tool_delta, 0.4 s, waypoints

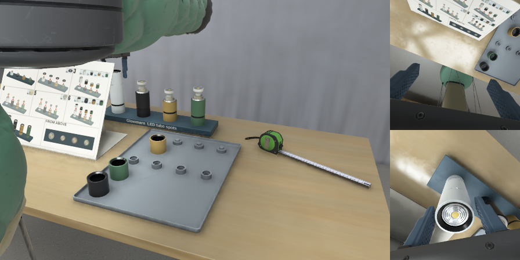R -294 344 1197, 0 100 0, 87 0 49, 62. L -441 29 852, 0 100 0, 99 0 -16, 110. Camera 511, 1 43 90, 100 -1 0

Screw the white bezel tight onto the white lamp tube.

R500500500500500502483
